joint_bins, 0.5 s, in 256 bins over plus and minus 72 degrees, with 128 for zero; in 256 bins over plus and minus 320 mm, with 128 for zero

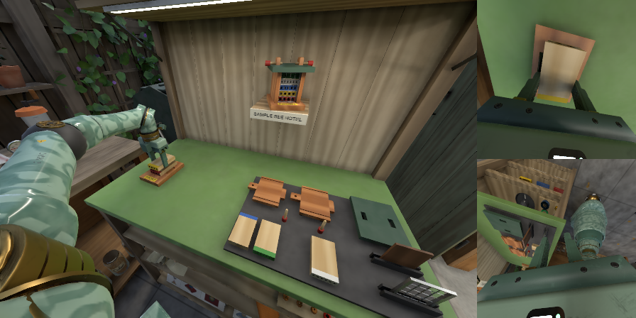R joints 115 78 -99 87 -96 111 -155, 462 -424 1039, 1 47 -88, -76 -57 -31, 31. L joints 111 74 -115 53 -108 96 -42, 447 667 922, 0 0 -100, 16 -99 0, 59. Torso joints 285. Base. Head 34 34. Camera 161 49 1338, 68 46 -57, 56 -83 0

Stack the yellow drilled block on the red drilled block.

128 128 128 128 128 128 128 71 125 128 129 127 130 125 129 114 128 128 128 128 128 128
